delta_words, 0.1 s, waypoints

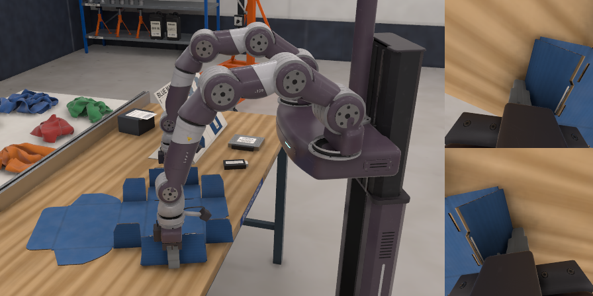R -172 807 1522, 1 100 1, -9 0 100, 0. L -131 805 1069, 1 100 0, -9 1 100, 0. Base. Camera 821, 0 41 91, 100 1 0

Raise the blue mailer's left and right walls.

R up 16 near 4 ccw 1 L left 1 up 15 away 3 ccw 1 B501501500
